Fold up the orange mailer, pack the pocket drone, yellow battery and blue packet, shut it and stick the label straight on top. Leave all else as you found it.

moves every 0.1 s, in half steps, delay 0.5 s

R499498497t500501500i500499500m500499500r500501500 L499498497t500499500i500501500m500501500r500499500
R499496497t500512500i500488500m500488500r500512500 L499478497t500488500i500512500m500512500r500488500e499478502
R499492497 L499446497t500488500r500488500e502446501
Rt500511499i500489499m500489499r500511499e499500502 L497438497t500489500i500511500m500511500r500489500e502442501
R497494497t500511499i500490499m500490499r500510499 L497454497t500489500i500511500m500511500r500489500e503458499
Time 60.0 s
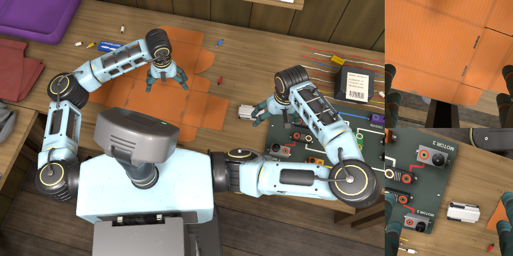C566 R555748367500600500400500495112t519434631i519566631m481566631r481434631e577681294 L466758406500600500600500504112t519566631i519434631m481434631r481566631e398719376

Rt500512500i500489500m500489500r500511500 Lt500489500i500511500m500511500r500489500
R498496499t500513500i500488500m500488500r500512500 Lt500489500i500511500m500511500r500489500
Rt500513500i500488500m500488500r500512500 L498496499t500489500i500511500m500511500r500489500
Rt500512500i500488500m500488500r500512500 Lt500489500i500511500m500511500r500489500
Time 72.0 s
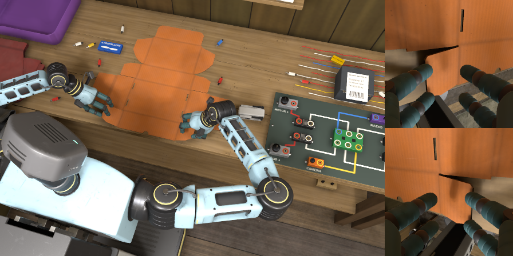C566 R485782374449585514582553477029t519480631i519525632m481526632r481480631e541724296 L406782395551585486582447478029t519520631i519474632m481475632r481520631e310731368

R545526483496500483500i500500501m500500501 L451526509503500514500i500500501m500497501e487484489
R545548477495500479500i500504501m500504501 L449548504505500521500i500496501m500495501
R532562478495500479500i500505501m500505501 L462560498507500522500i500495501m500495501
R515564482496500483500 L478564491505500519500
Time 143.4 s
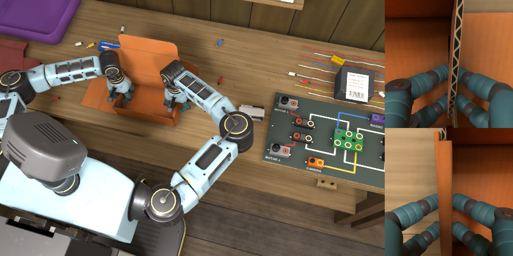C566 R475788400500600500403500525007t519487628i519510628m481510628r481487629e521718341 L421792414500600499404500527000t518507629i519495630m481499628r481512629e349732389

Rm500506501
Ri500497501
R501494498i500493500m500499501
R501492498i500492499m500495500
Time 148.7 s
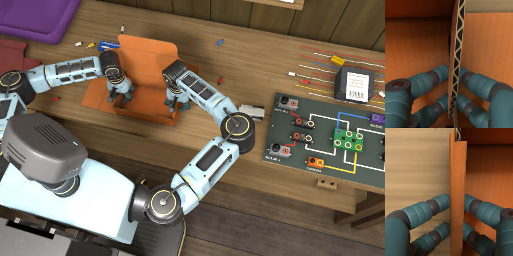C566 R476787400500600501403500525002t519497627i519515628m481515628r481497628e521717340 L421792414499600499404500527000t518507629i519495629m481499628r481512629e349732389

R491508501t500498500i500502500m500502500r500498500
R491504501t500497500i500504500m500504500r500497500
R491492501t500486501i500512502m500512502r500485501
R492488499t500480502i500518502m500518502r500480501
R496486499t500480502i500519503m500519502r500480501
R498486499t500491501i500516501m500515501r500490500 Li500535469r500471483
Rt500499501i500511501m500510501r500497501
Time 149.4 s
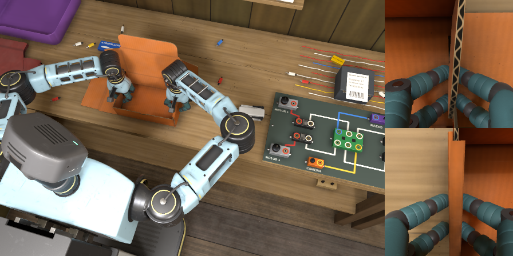C566 R476787400500600500403500524006t519494628i519516628m481516628r481493629e521717341 L421792414499600499404500527000t518507629i519495629m481499628r481512629e349732389

Ri500505500r500501500
Ri500496500m500502500
Ri500493500m500499500r500501500
Ri500493500m500496500
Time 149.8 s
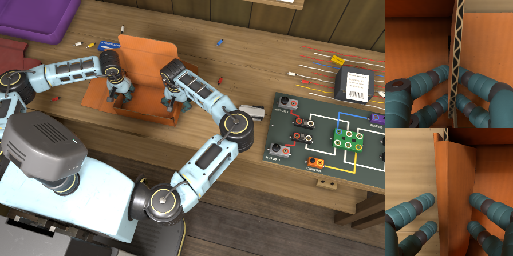C566 R475786400500600500403500524042t519474630i519532630m481532630r481475631e521716341 L421792414500600499404500526000t518507629i519495629m481499628r481512629e349732389

Ri500493500m500492500
Ri500493500m500489500
R501500498m500489500
Ri500495500m500490500
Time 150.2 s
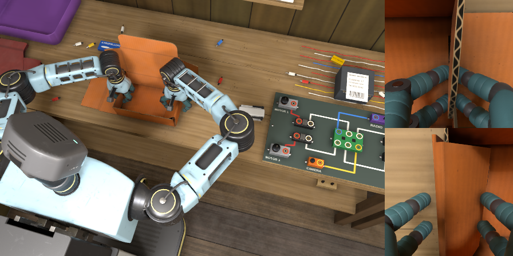C566 R475785400500600500403500524051t519473631i519541631m481542631r481473631e521716341 L421792414500600499404500527000t518507629i519495629m481499628r481512629e349732389

Rm500491499
R503502499i500501500m500492499
Ri500499500m500493499
Ri500497500
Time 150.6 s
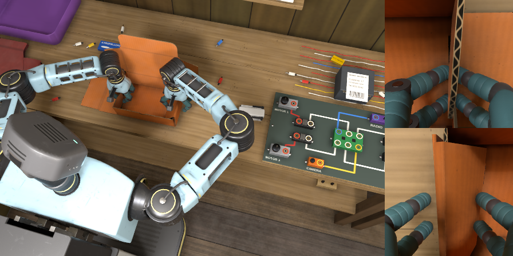C566 R475785400500600500403500525047t519473631i519536631m481536631r481473631e521716341 L421792414500600499404500527000t518507629i519495629m481499628r481512629e349732389

Ri500495500m500494499
hold
Li500536468m500524484
hold
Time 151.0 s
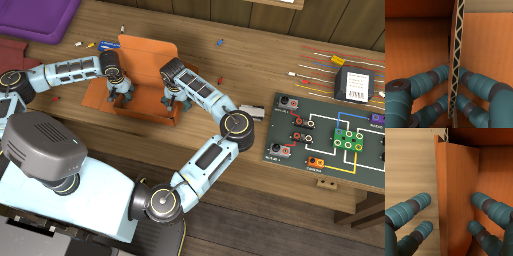C566 R475785400500600500403500524043t519473631i519532631m481529631r481473631e521716341 L421792414500600499404500527000t518507629i519495629m481499628r481512629e349732389

hold
R499502487515500499500t500505500i500495500m500497500r500505500
R499504476530500501500m500499500
R498506465540502502500t500505500i500499500m500501500
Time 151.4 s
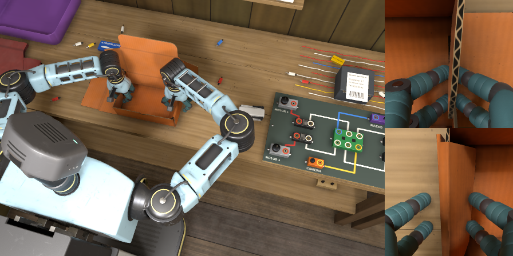C566 R475785400500600500403500524039t519473631i519529631m481527631r481473631e521716341 L421792414500600499404500527000t518507629i519495629m481499628r481512629e349732389

R497506463542502503500t500505500i500501500m500501500r500504500
R496506466537502504500t500505500r500504500
R496504473528502504500t500505500r500504500
R496500483518500503500t500505500r500504500
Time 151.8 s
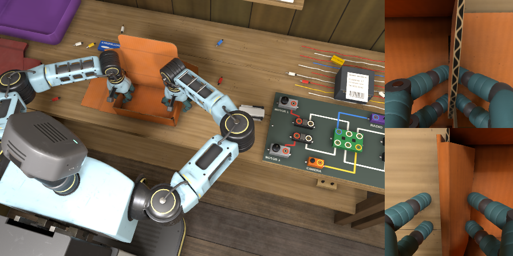C566 R475785400500600502403500524037t519474631i519527631m481527631r481474631e522716340 L421792414500600499404500527000t518507629i519495629m481499628r481512629e349732389

Rt500505500r500504500
R499494497t500505500r500504500
R501492498t500505500r500504500
Rt500505500r500504500
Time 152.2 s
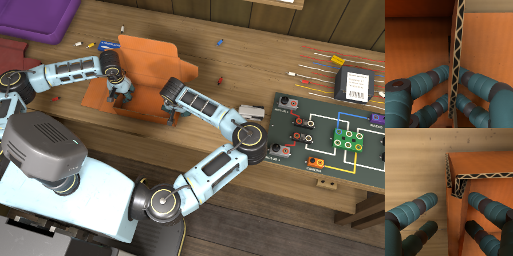C566 R475786395500597525403493525031t519481631i519528632m481527631r481479631e529716331 L421792414500600499404500526000t518507629i519495629m481499628r481512629e349732389

R500494500t500505500r500504500
Rt500502500r500504500
R498498499t500500499r500504500
R498506499t500500499r500504500
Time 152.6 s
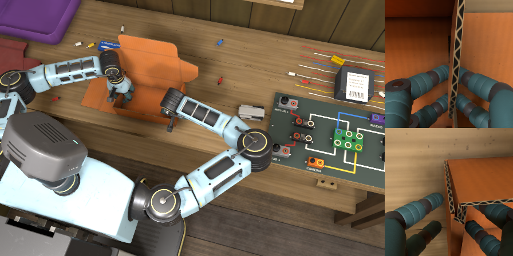C566 R474786393499595532403490524025t519487631i519529632m481527631r481484631e532717327 L421792414500600499404500526000t518507629i519495629m481499628r481512629e349732389

R498514499r500504500
R498518499r500504500
R498520499t500509496i500484496m500485496r500512494
R498516499t500518490i500469488m500471489r500525484
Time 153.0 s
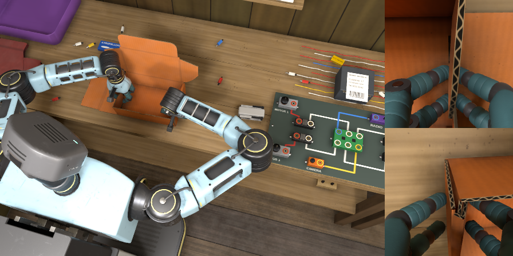C566 R474785393499595532403490524022t519491632i519529632m481527631r481488631e532717327 L421792414500600499404500527000t518507629i519495629m481499628r481512629e349732389

Rt500524485i500461481m500462481r500533475
Rt500520488i500475488m500472486r500529478
Rm500473486r500528479
Li500536467r500471484
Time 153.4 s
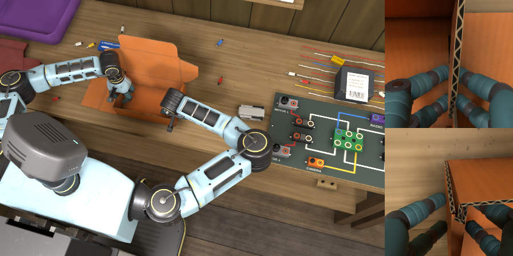C566 R474786393499595532403490524022t519490631i519529632m481527631r481492631e532717327 L421792414500600499404500527000t518507629i519495629m481499628r481512629e349732389

hold
L499508497t500488494i500521486m500513493r500485493
L499504497t500499500i500500501m500499500r500500499
Lt500502500i500498500m500498500r500502500
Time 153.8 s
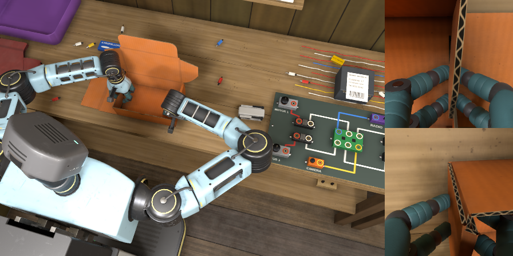C566 R475788393499595532403491524003t518497628i519516628m481516629r481497628e532718327 L421792414499600499404499527000t518508629i519495629m481499628r481512629e349732389

Lt500504500i500496500m500496500r500504500
Lt500511500i500487500m500484501r500510501
Lt500519501i500477501m500476502r500519501
L498482499t501519501i500475501m500478502r500522502
L498448499t501516501i500479500m500481501r500521501
Rt500517490m500472485r500527480 L498412499t500505500i500491500r500511500
L496390499t500497500i500502500m500497500r500497500
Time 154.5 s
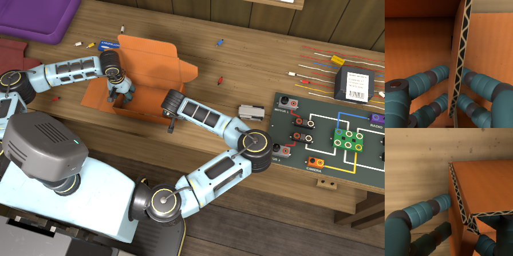C566 R474788393499595532403490524003t518497628i519516629m481517629r481498628e532718327 L421792414500600499404500527006t518513629i519491629m481494629r481516629e349732389

L508388501499500497500i500504501m500502501r500489501
L533400504499500491500i500504501
L564424505498498484500i500504500r500495500
L596454507495498474500t500498500i500504500m500504499r500496499
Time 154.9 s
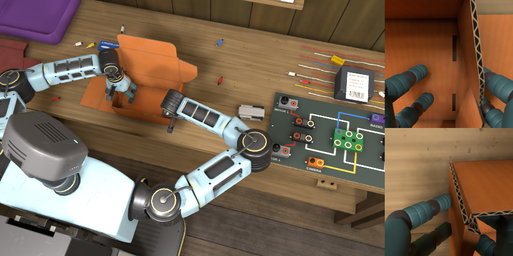C566 R474788393498595532403490524003t518497628i519516629m481517629r481498628e532718327 L421788414500600499404500527049t519532631i519467630m481472631r481538631e349731389

L616482504495498468500t500489498i500517496m500518495r500483496
L625502497496498466500t500500501i500501500m500501500r500499500
L627516489496498466500m500496501r500502501
L626524478496498466500t500505501
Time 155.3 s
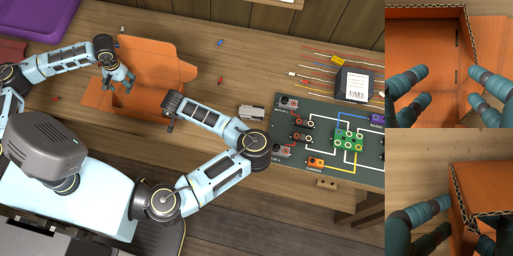C566 R474788393498595532403490524003t518497628i519516629m481517629r481498628e532718327 L425769414504600499404504526041t519528631i519471631m481472631r481530631e351723390

L626530473496496466500
L626532469496496466500
Ri500475487m500471484 L603528473498498471500
L564518484
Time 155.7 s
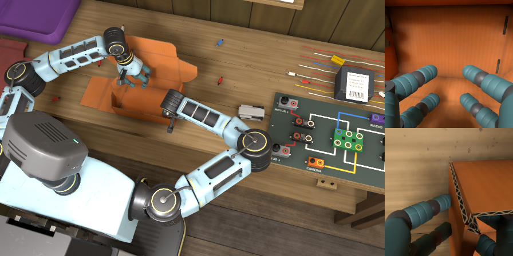C566 R474788393498595532403490524003t518497628i519516629m481517629r481498628e532718327 L443767415519598496405520525029t519524631i519478630m481480630r481522630e360724391

hold
L508502497500498496500
hold
L499500497
